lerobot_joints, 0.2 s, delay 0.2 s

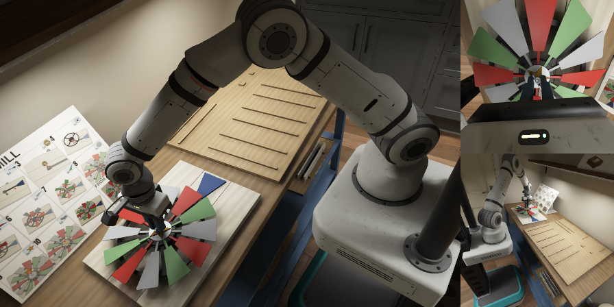R joints -47 39 92 0 49 124, 457 431 83, 0 0 -100, 98 22 0, 14. Torso joints 512. Base. Camera -30 615 744, 51 -50 -70, -78 -61 -13
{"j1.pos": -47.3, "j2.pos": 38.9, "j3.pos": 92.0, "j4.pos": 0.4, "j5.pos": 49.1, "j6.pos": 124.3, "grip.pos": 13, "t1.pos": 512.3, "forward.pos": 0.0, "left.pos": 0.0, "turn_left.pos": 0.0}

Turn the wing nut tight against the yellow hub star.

{"j1.pos": -47.3, "j2.pos": 38.8, "j3.pos": 92.1, "j4.pos": 0.4, "j5.pos": 48.8, "j6.pos": 162.8, "grip.pos": 43, "t1.pos": 512.3, "forward.pos": 0.0, "left.pos": 0.0, "turn_left.pos": 0.0}
